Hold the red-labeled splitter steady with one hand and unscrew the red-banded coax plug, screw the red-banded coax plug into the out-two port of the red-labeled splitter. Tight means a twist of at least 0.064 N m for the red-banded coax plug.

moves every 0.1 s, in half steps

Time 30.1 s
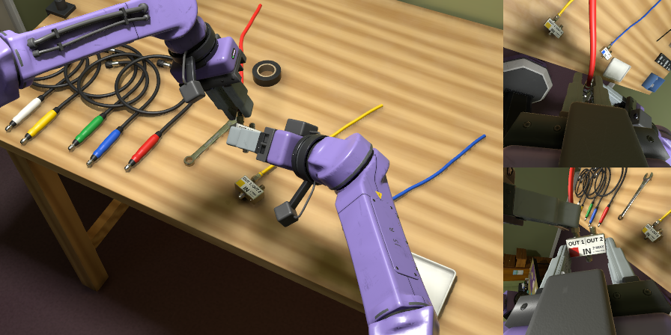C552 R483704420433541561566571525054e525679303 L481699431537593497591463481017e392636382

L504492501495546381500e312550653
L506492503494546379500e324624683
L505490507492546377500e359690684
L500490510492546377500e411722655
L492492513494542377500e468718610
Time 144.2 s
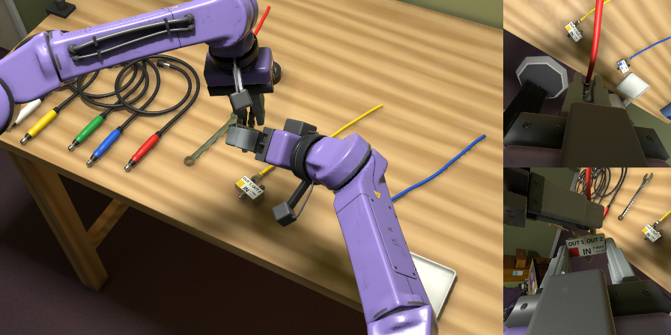C552 R482704420433541562566571524054e525679303 L485704431509600503599491491017e401655400

hold
hold
L498500500500500498491
L496500499499502496500
L494502499499506484500
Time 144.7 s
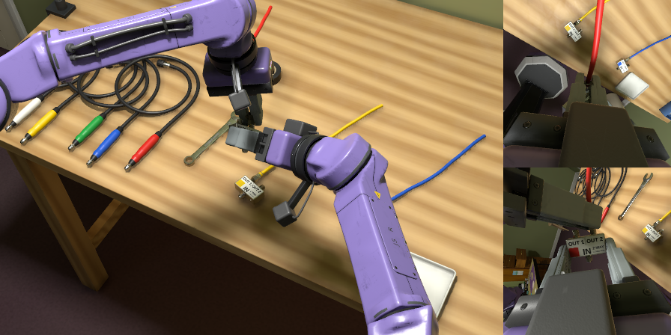C552 R482704420433541562566571524054e524679303 L485704431511599503599489490011e401654401

L494502499498512469500e428490536
L494502497496520453496
L496500497497524440504
L498498498496528434500
L500498498496530430500
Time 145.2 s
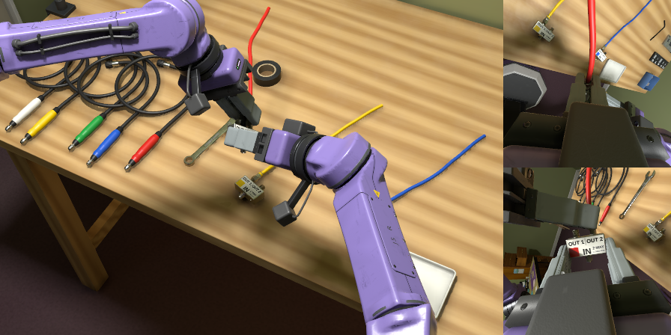C552 R482704420432541560565571525054e524679303 L485704431548588496585452477011e380654410

L502500498496530430500e389574561
L502500500496530430500
L500500500496530430500
L500498502496530430500
L500498502496528430500
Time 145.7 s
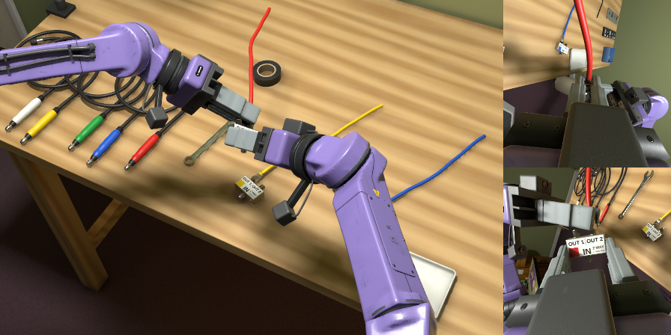C552 R482704420432542561566571524054e524679303 L486703430581556481548419465011e360673422

L500498502496528430500
L501498504496526430500
L501498504498526431500
L501498504499526429500
L502498502497526428500
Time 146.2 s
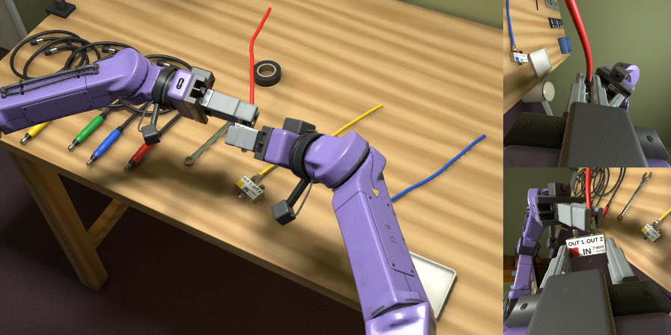C552 R482704421433543561567571523054e524678303 L486702430591504459488408464011e357701425

L502496502497526428500
L500496500496526430500
L498498500497520438500e567588476
L498498498497516451500
L498498498498510469500
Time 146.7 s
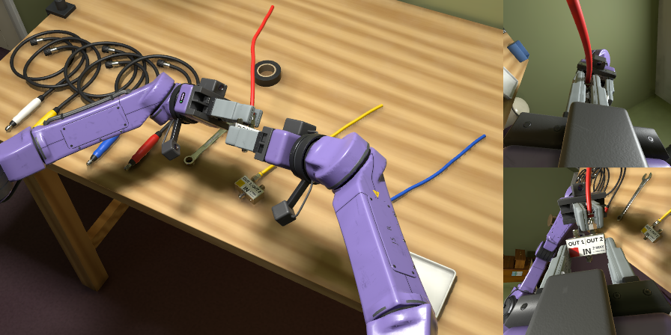C552 R482704420433542562567571524054e524679303 L486701430576465445444422472011e369721422

L498498498498504487510
L498498502499494514506
L499500504503484541500
L498498510506472570500
L495498515506464591500
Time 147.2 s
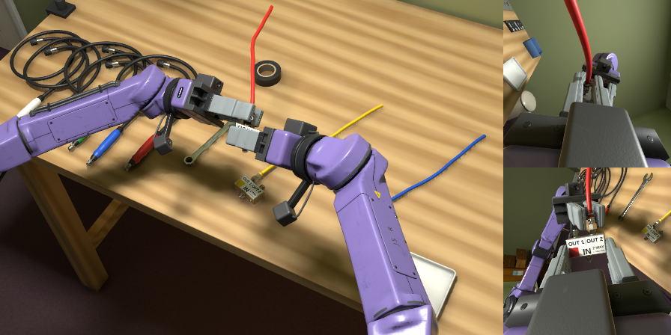C552 R482704420433541562566571524054e525679303 L487701431586485451466412467017e364716423

L495500517506460601500
L495502515506458601500
L498502512506456601500
L499502508507454607500e545310467
L497500506508452613500e589312445
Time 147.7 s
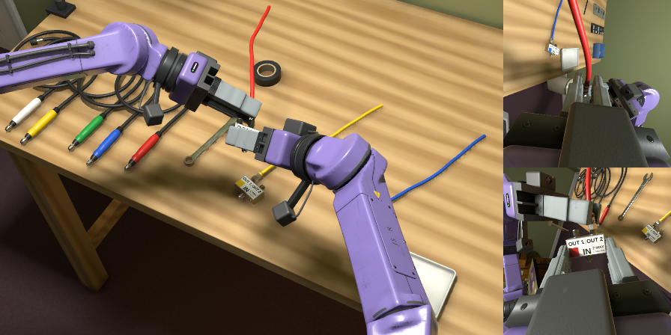C552 R482704420433541562566571524054e524679303 L487702432585546475536414464017e359679424

L495500505511450620500
L496498501511450620500
L495500493511454608500
L497504485508462589500
L497506485505474564500
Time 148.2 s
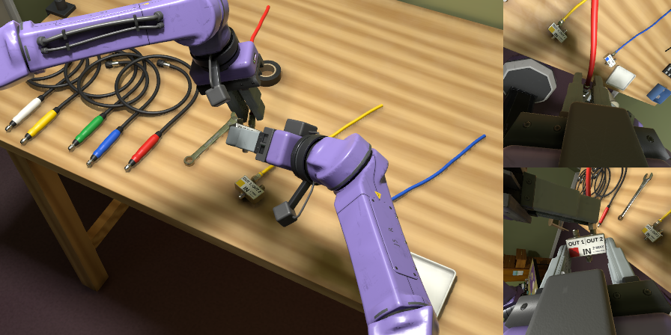C552 R482704420433541562566571524054e524679303 L485703432528596500595472485017e390653406

L496506487503486541500
L497506491502494523500
hold
hold
L500500498
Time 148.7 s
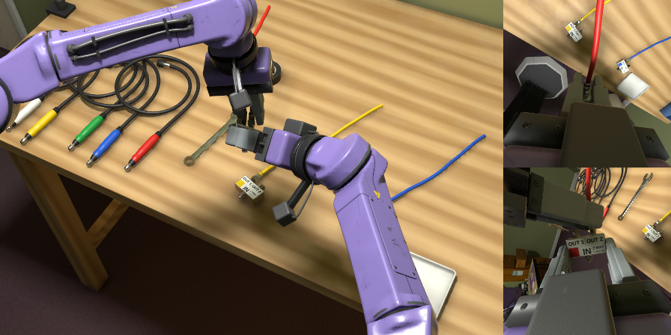C552 R482704420433541562566571524054e524679303 L485704431510599503599491491017e401655401

hold
L500500500498500500491
L498500500
L498500500500500498500
L496500499500504490500e470496517
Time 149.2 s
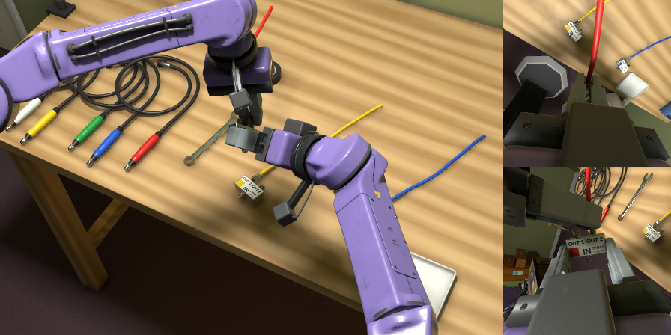C552 R482704420433541561566571524054e524679303 L485704431510599503599490491011e401655401

L496500497498510475496
L496502497497518459504
L496500497496524444500
L496500497497528436500
L498500498496528430500
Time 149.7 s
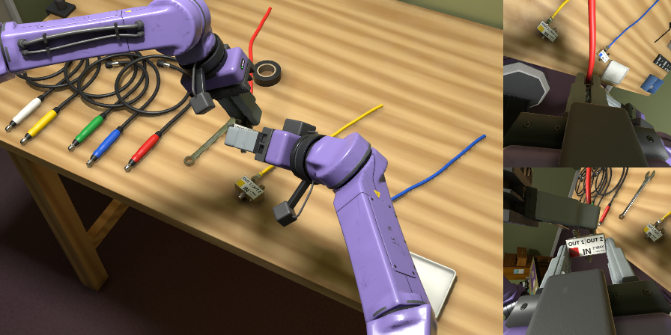C552 R482704420432541561565571525054e524679303 L485704431540592498590461480011e382654410

L500500498496530430500
L502500500496530430500e396586558
L502500500496530430500
L502498500496530430500
L500498502496528430500
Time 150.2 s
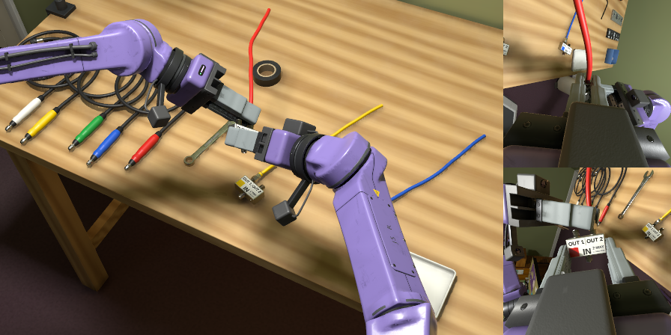C552 R482704420432542561566571524054e524679303 L486704431578559482552421466011e361672421

L500496502496528430500
L502498502496528430500
L501496504496528430500
L501498504497526428500
L502496502497526428500
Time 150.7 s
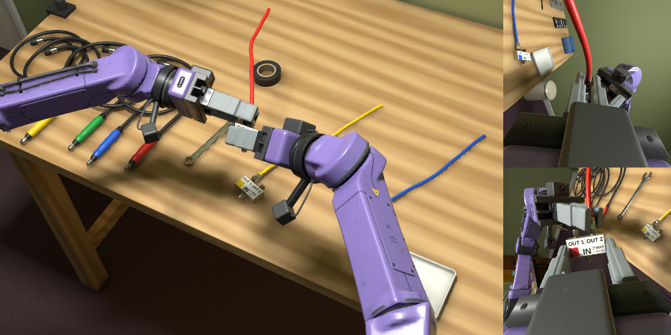C552 R482704421433543561567571523054e524678303 L486702430591508460492407464011e356699425

L502496502497526428500
L502496500497526428500e563612479
L500496500496522434500
L498498498496516446500
L498498498497510463500
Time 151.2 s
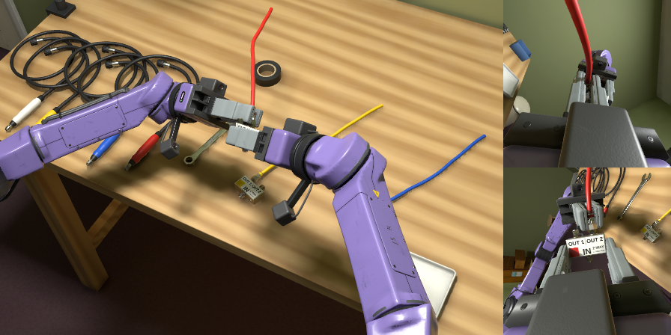C552 R482704420434542562567571524054e524678303 L486701430577467445446421472011e368720422

L498498498500506480510
L498498500502498502506
L499498504503488529500
L499498508503478560500
L496498511505468584500
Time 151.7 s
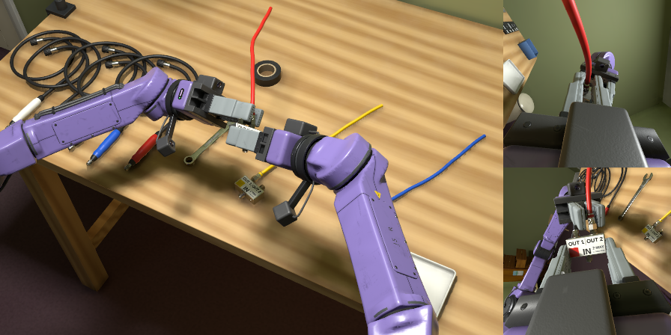C552 R482704420433541562566571524054e525679303 L487701430584480450460414468017e366718423

L493500515505460596500
L495502515506458601500
L496502513506458601500e487322494
L498502510507456605500
L499502508508454611500
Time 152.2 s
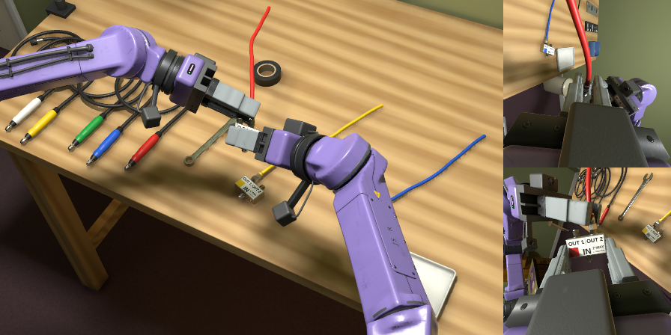C552 R482704420433541562566571524054e524679303 L486702432587541472530412463017e358683424

L497500506509450618500
L495498503510448622500
L497500495512450614500
L496502487511458597500e673448410
L497506485507470572500
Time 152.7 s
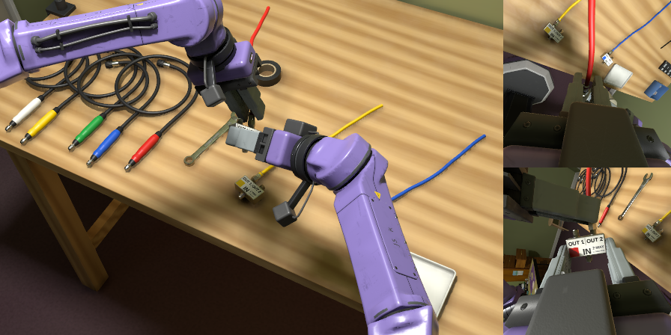C552 R482704420433541562566571524054e524679303 L486703432527596501595474485017e388654408

L494508487503482549500
L496506491501490529500
hold
hold
hold
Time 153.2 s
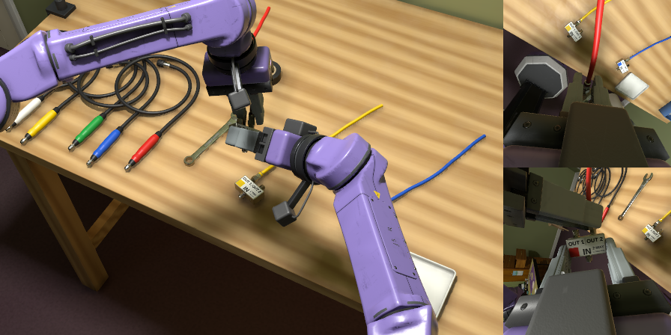C552 R482704420433541562566571524054e524679303 L485704431510599503599490491017e400655402

hold
hold
hold
hold
L500500500500502500491
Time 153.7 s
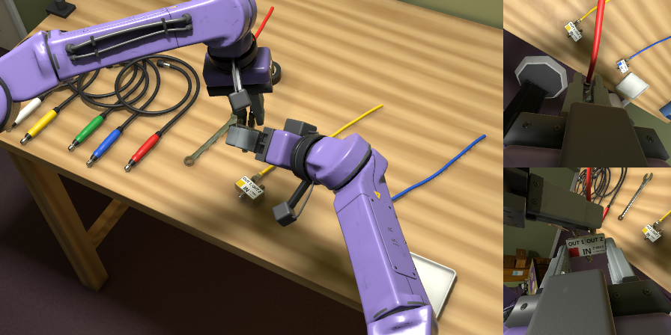C552 R482704420433541562566571524054e524679303 L485704431510599503599490491017e400655402

L498502500499502496500
L496502499499506486500
L496502499497512471500
L496500499498520453500
L496500497497524440496
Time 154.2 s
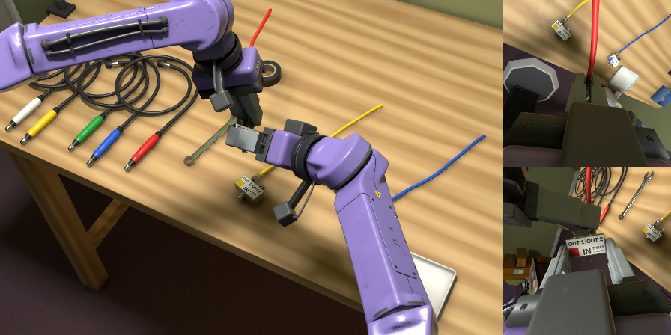C552 R482704420432541561566571525054e524679303 L485704431529596500594471484011e391654406

L498500498498528433504
L498500500496528430500e377554563
L500500500496530430500
L502500500496530430500
L502500500496530430500
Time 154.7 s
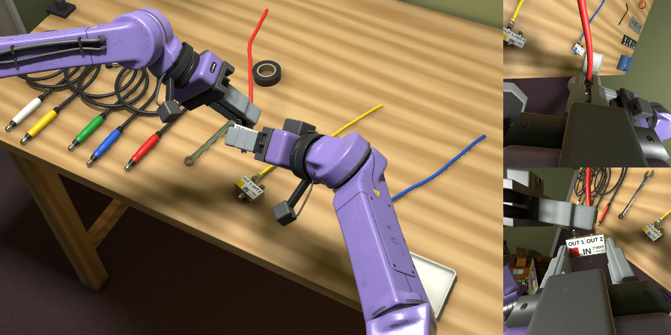C552 R482704420432542561566571524054e524679303 L486704431572568486562428468011e366665419

L502498500496528430500
L500498502496528430500
L500498502499528429500
L501498504499528429500
L501498504498526431500
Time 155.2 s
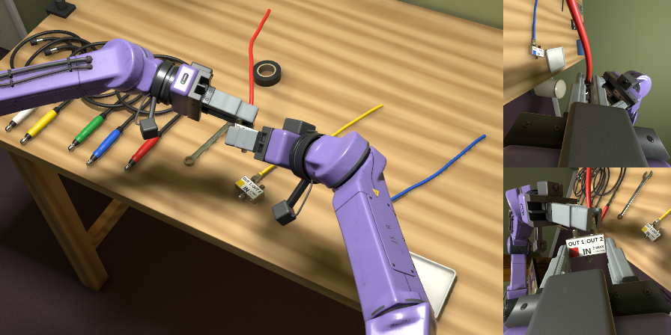C552 R482704420433543561567571523054e524679303 L486703430591523467510408463011e355691425

L501498504496526430500
L502498502497526428500
L502498502497526428500e556620484
L502498502496524430500
L500498500497520440500
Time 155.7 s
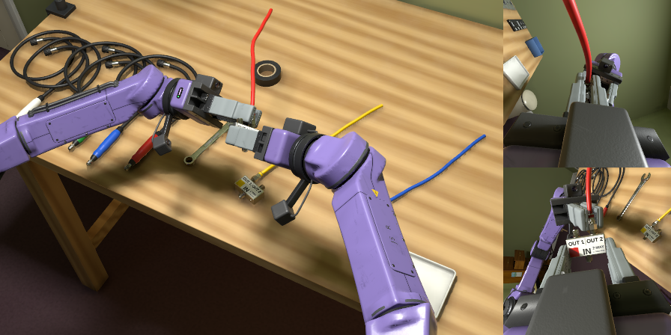C552 R482704421434543562567571523054e524678303 L486702430582476448456416469011e364716423

L498498498496516453500
L498498498499510469500
L498498498500504488510
L500498502501494514506
L499498504503484541500
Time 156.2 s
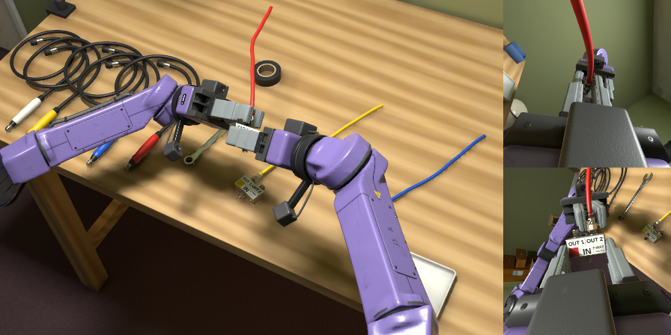C552 R482704420433541562566571524054e524679303 L487702430577467445446421471017e371722421

L498496510504472570500
L496498513506464591500
L495500515506458599500
L496502513506458601500e465324502
L496504511506456601500e504322489
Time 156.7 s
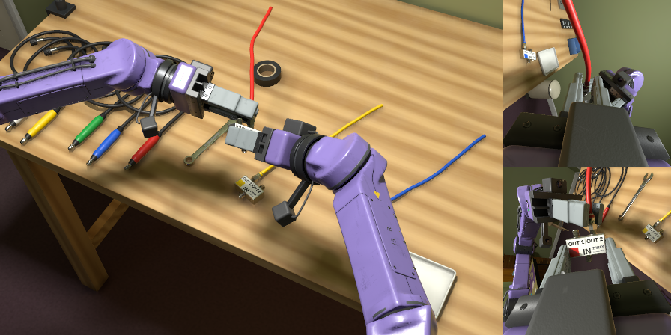C552 R482704420433541562566571524054e524679303 L486702432591526467513408463017e357695426

L498502510507456607500e544314469
L499500508508452613500
L497500506509450619500
L496498499511448620500
L496500491511454608500
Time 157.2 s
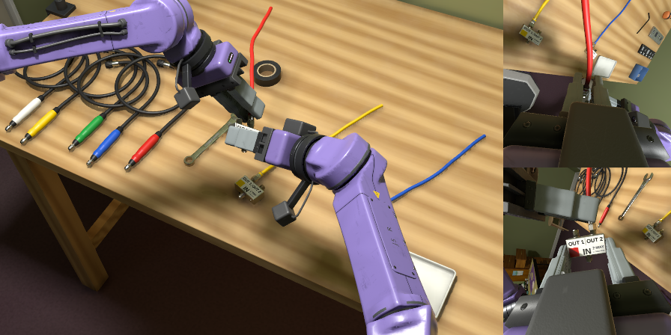C552 R482704420433541562566571524054e524679303 L486703433554584492580446475017e376659415

L497504485508464589500
L495506485507476564500
L496506489503486541500
L497506493502492523500
hold
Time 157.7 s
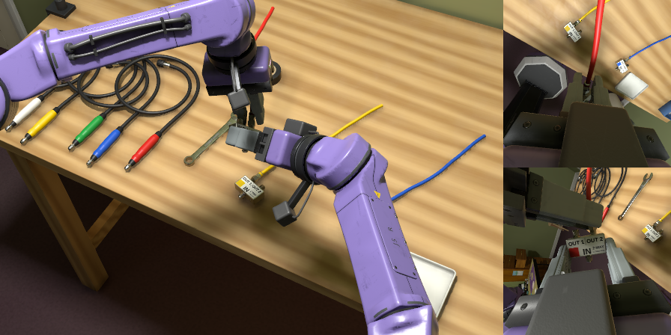C552 R482704420433541562566571524054e524679303 L485704431510599503599490491017e400655402

hold
hold
hold
hold
hold
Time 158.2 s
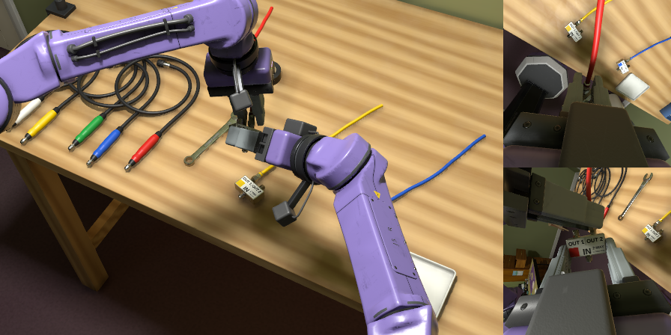C552 R482704420433541562566571524054e524679303 L485704431509600503599491491017e401655401

hold
L498500498500500500491
hold
L496500499499502496500
L496500499499506486500e464496522
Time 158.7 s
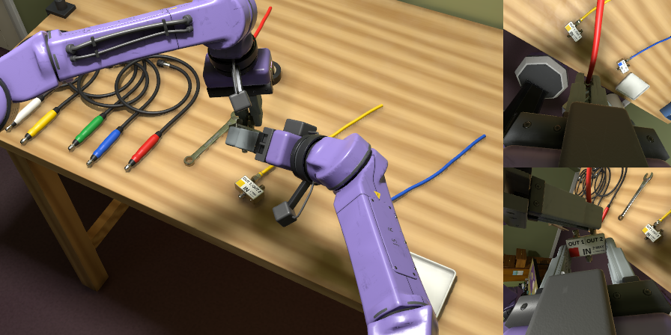C552 R482704420433541561566571524054e525679303 L485704431511599503599490491011e400655401

L496500499497510473496
L496500499497516461504
L496498497497520451500
L498500498496524444500
L500498498497526440500
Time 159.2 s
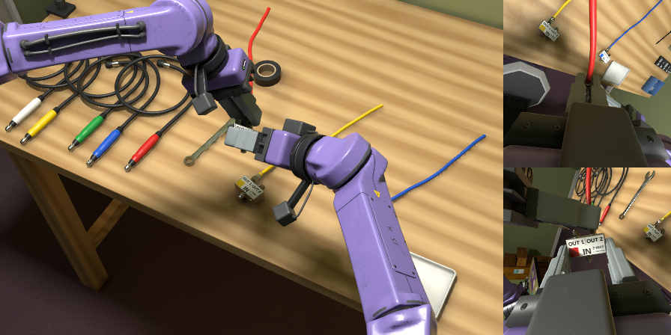C552 R482704420432541561565571525054e524679303 L485704431542591498589458480011e383655410

L500500498497526440500
L500500500499524441500e408562548
L500500500498524443500
L500498500498524443500
L502498500496524442500
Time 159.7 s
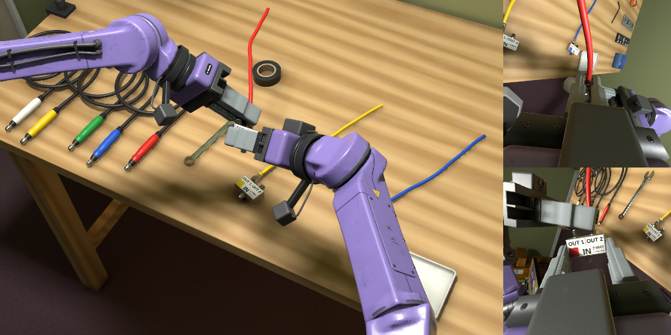C552 R482704420432542561566571524054e524679303 L486704430575564485557425467011e364667420

L502498500497524440500
L500498500499524441500
L500498502499524441500
L500496502499524441500
L500496502499524441500
